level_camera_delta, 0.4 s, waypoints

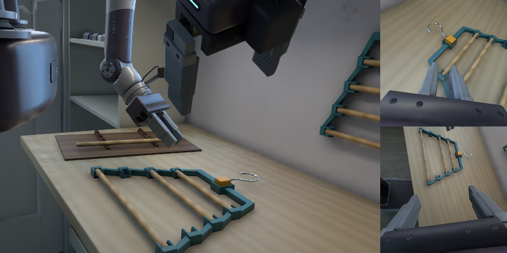R 37 35 372, -2 73 68, 82 -37 43, 94. L -22 229 833, 68 64 -37, -48 0 -88, 24. Base. Camera 315, 2 23 97, 100 -7 0

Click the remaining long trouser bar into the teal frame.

R500500500500500500500 L434502602500442501500 B500500500
